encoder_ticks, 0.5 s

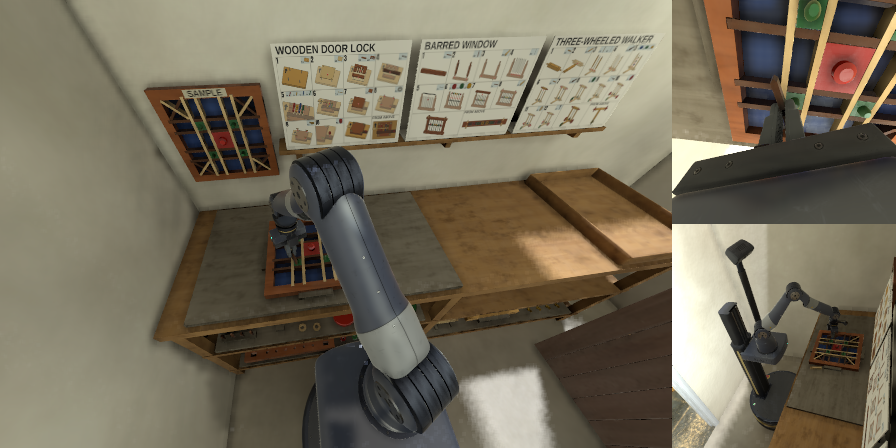R joints -26 51 76 5 56 -1, 504 233 98, -9 4 -100, 39 -92 -7, 7. Torso joints 545. Base. Head -8 48. Camera 20 143 769, 66 -10 -74, -15 -99 0
1756,2633,2917,2108,2682,2041,7,545,0,0,2048,1952,2593

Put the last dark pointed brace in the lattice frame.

1636,2618,2989,2038,2644,1958,0,545,0,0,2048,1952,2593
